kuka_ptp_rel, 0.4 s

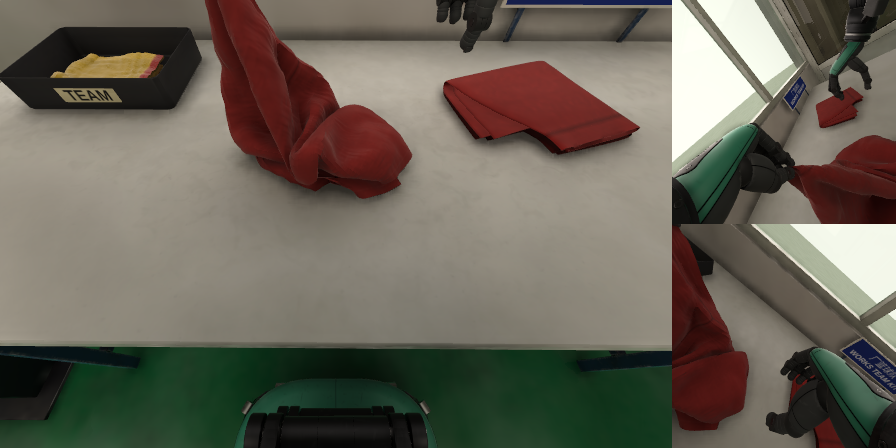R joints 147 50 -107 108 -89 72 -125, 560 -142 1019, -1 5 -100, 100 8 -1, 57, tips 15 11 125, 21 83 125, 4 83 125, -13 83 122, -28 86 109. L joints 107 46 -55 77 108 -71 -22, 640 155 1089, 16 -34 -93, -53 76 -37, 0, tips 16 -40 125, 22 -52 126, 3 -47 124, -12 -47 122, -28 -49 109. Torso joints 130. Base. Head 0 41. Camera 202 0 1148, 54 0 -84, 0 -100 0

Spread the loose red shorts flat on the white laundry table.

R: GRIP(57.1)
L: PTP_REL {A1 0.04, A2 0.33, A3 0.43, A4 0.72, A5 -0.16, A6 0.63, A7 0.44}
L: GRIP(0.2)
